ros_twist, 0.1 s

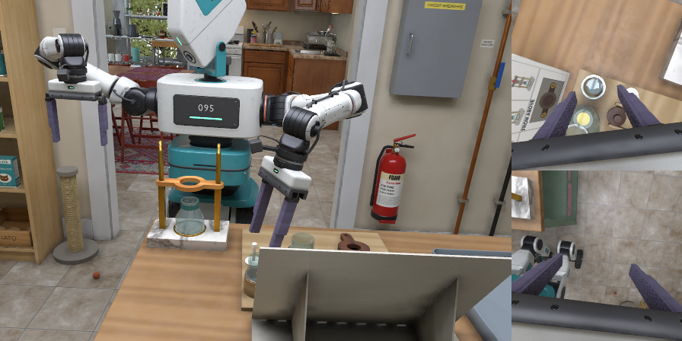R 280 -340 232, 0 0 -100, 0 -100 0, 128. L 598 209 143, 12 -22 -97, -86 -51 1, 78. Base. Camera 1418 216 608, -93 -4 -36, -6 100 5

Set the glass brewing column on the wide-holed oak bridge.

right_twist: {linear: {x: 0.000, y: 0.000, z: 0.000}, angular: {x: 0.00, y: 0.00, z: 0.00}}
right_gripper: {position: 0.128}
left_twist: {linear: {x: 0.023, y: 0.011, z: -0.044}, angular: {x: 0.01, y: -0.01, z: 0.10}}
left_gripper: {position: 0.078}
cmd_vel: {linear: {x: 0.000, y: 0.000}, angular: {z: 0.00}}
